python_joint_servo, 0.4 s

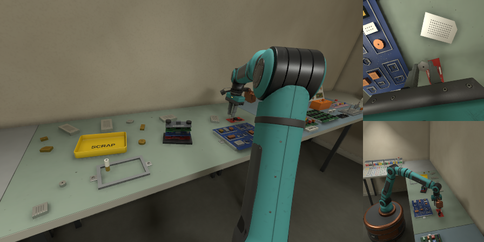R joints 50 19 85 0 75 56, 571 -598 64, 1 0 -100, 96 -27 1, 25. Base. Camera 80 245 436, 67 -60 -44, -64 -77 8
arm.servo_j([0.866, 0.338, 1.488, 0.005, 1.309, 0.976])
arm.gripper.move(0.025)
base.move(0.000, 0.000, 0.000)

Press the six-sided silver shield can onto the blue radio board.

arm.servo_j([0.944, 0.134, 1.763, 0.000, 1.246, 0.854])
arm.gripper.move(0.000)
